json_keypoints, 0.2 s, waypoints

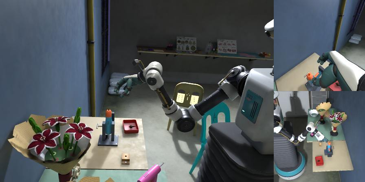R 575 -316 295, 57 24 -78, 39 -92 1, 52, tips 15 13 125, 23 80 125, 7 80 125, -10 40 66, -21 39 59. Base. Camera 602 582 697, -12 -91 -39, -99 10 7
{"arm": {"points": [506.4, -344.6, 388.7, 560.9, -282.8, 294.3, 589.3, -349.2, 294.8], "thumb": [15.5, 12.9, 124.6], "index": [23.5, 79.8, 125.2], "middle": [6.7, 80.4, 125.1], "ring": [-9.6, 40.4, 65.7], "little": [-21.0, 38.5, 59.4]}, "base": [0.0, 0.0, 0.000]}

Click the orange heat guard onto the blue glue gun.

{"done": true}
